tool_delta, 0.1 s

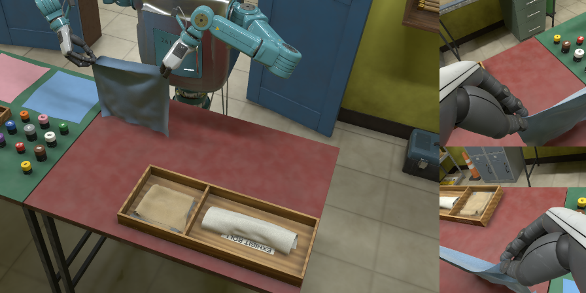R -373 994 1396, 82 57 2, -22 36 -91, 0, tips 15 44 123, 21 54 125, 4 54 125. L -119 966 1304, -30 88 36, 40 -22 89, 0, tips 15 -39 125, 23 -50 126, 5 -49 126. Base. Camera 2025, 4 70 71, 100 -6 0

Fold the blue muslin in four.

R495509503499500499500t501510496i500490496m500497499 L497492503500500500500t502481492i497513494m500506497 B500500500
